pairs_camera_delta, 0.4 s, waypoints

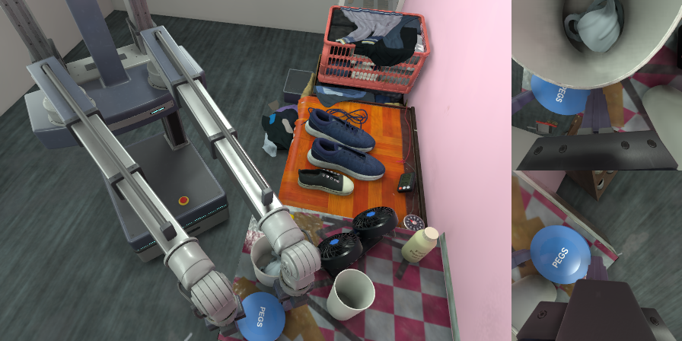R -53 377 740, 11 65 75, -94 32 -14, 0. L 79 336 770, -3 68 73, 94 -23 25, 0. Camera 912, -1 -61 -80

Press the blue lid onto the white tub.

R: position x=+4 y=-31 z=-38 rotation rx=+0.4 ry=+0.3 rz=-0.6 grip=+1 | L: position x=-1 y=-30 z=-39 rotation rx=+0.1 ry=-0.5 rz=+0.3
